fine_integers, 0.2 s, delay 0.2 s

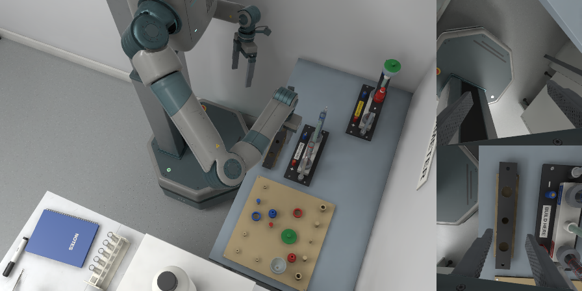R 452 -103 858, 0 0 -100, 100 -8 0, 56. L 200 117 837, 3 -39 -92, 71 -64 29, 128. Base. Camera 635 -850 2309, -24 38 -89, 91 41 -6
45222,-10299,85798,-23098,-21276,-30,5649,19966,11674,83705,25454,10640,-1728,12800,0,0,0

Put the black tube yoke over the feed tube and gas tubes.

44263,-8835,81835,-22142,-22257,-20,5649,19961,11668,83695,25449,10639,-1733,12800,-1,-5,4
